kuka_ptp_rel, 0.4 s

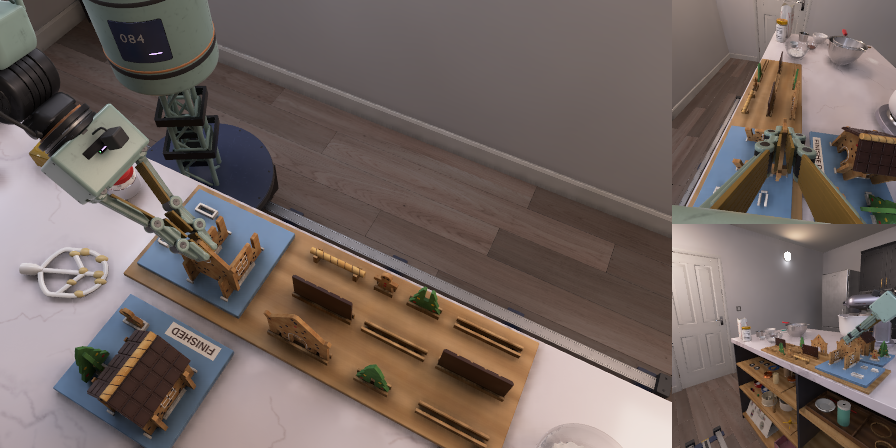R joints -1 43 124 -71 -41 17, 783 223 139, 37 63 -69, 86 -51 0, 7. Torso joints 258. Base. Camera 1246 427 892, -55 2 -84, 4 100 0

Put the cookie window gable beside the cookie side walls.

PTP_REL {A1 -0.01, A2 0.88, A3 -0.05, A4 0.89, A5 -0.28, A6 -1.18}
GRIP(7.7)
